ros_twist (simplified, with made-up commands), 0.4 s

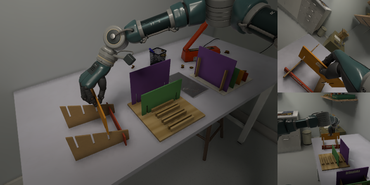R 642 -141 154, 3 4 -100, 45 89 5, 0, tips 16 38 125, 22 54 126, 5 53 124, -13 49 121, -28 50 109. Base. Camera 293 201 544, 37 -70 -61, -89 -45 -4

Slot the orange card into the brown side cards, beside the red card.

twist: {linear: {x: -0.001, y: 0.001, z: -0.030}, angular: {x: -0.04, y: 0.04, z: -0.05}}
gripper: {position: 0.001}
thumb: {thumb_x: 0.000, thumb_y: 0.000, thumb_z: 0.000}
index: {index_x: 0.000, index_y: 0.000, index_z: 0.000}
middle: {middle_x: 0.000, middle_y: 0.000, middle_z: 0.000}
ring: {ring_x: 0.000, ring_y: 0.000, ring_z: 0.000}
little: {little_x: 0.000, little_y: 0.000, little_z: 0.000}
cmd_vel: {linear: {x: 0.000, y: 0.000}, angular: {z: 0.000}}
